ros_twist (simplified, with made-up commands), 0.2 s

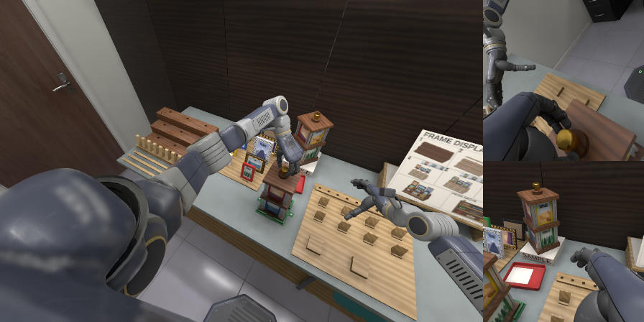R 584 -117 286, -1 58 -81, 100 2 0, 96, tips 15 -31 112, 21 124 112, 4 125 113, -13 125 109, -29 120 90. L 585 126 305, 0 0 -100, 43 90 0, 33, tips 16 -23 124, 24 -71 125, 6 -71 125, -10 -41 57, -22 -41 52. Base. Head 30 48. Camera 104 39 873, 57 33 -75, 50 -87 0

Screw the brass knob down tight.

right_twist: {linear: {x: 0.000, y: 0.000, z: 0.000}, angular: {x: 0.00, y: 0.00, z: 0.00}}
right_gripper: {position: 0.096}
right_thumb: {thumb_x: 0.000, thumb_y: 0.000, thumb_z: 0.000}
right_index: {index_x: 0.000, index_y: 0.000, index_z: 0.000}
right_middle: {middle_x: 0.000, middle_y: 0.000, middle_z: 0.000}
right_ring: {ring_x: 0.000, ring_y: 0.000, ring_z: 0.000}
right_little: {little_x: 0.000, little_y: 0.000, little_z: 0.000}
left_twist: {linear: {x: 0.000, y: 0.002, z: -0.001}, angular: {x: 0.00, y: 0.00, z: 0.18}}
left_gripper: {position: 0.036}
left_thumb: {thumb_x: 0.000, thumb_y: 0.000, thumb_z: 0.000}
left_index: {index_x: 0.000, index_y: 0.000, index_z: 0.000}
left_middle: {middle_x: 0.000, middle_y: 0.000, middle_z: 0.000}
left_ring: {ring_x: 0.001, ring_y: 0.005, ring_z: 0.019}
left_little: {little_x: 0.002, little_y: 0.006, little_z: 0.016}
cmd_vel: {linear: {x: 0.000, y: 0.000}, angular: {z: 0.00}}
head: {pan: 0.00, tilt: 0.00}
